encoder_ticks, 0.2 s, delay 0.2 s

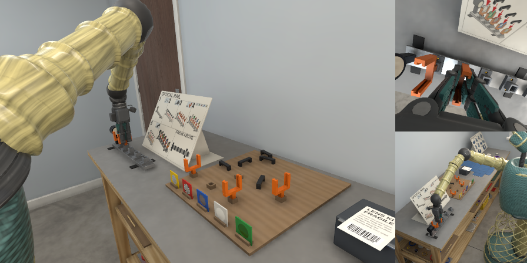R joints 116 -10 49 74 -45 -60 85, 758 263 936, -1 0 -100, -40 -92 0, 13. Torso joints 638. Base. Camera -7 -617 1284, 81 50 -30, 50 -86 -8
3369,1931,2604,2888,1531,1366,3016,13,638,0,0,2048

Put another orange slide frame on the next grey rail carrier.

3369,1931,2603,2889,1531,1367,3016,29,638,0,0,2048
